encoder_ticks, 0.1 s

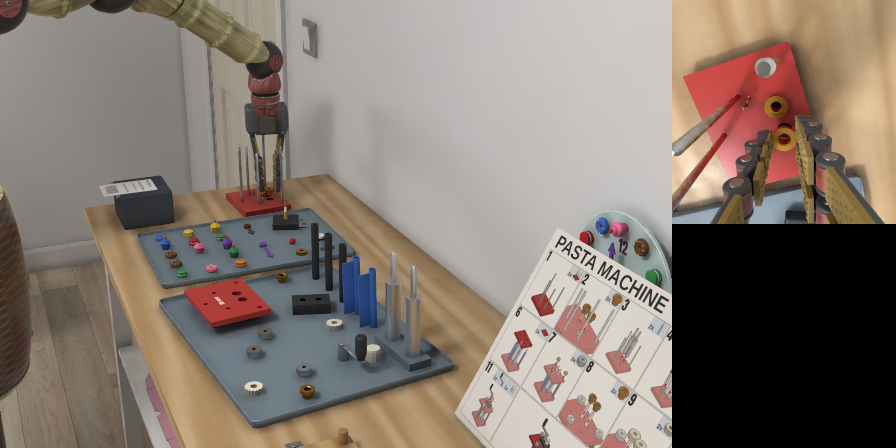R joints -10 61 17 46 0 56 126, 812 146 58, 0 0 -100, 90 -44 0, 21. Torso joints 311. Base. Camera -209 -1566 745, 54 76 -37, 81 -58 -1
1929,2740,2241,2575,2048,2681,3487,21,311,0,0,2048

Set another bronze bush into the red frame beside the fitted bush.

1929,2742,2242,2574,2048,2679,3486,17,311,0,0,2048
